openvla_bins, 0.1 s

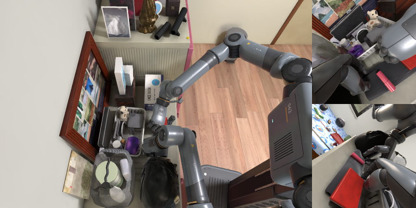R -16 125 1015, -44 63 64, -5 69 -72, 0, tips 14 45 122, 24 51 124, 6 45 64, -14 43 56. L 1 204 943, 25 50 83, 97 -7 -24, 22, tips 16 -28 123, 25 -66 124, 6 -67 124, -14 -66 121. Camera 2058, 2 -51 -86

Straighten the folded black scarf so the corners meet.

128 128 128 128 128 128 0 128 128 128 128 128 128 128 128 128 128 128 128 133 127 128 128 128 128 60 128 128 128 128 128 128 128 128 128 128 128 128
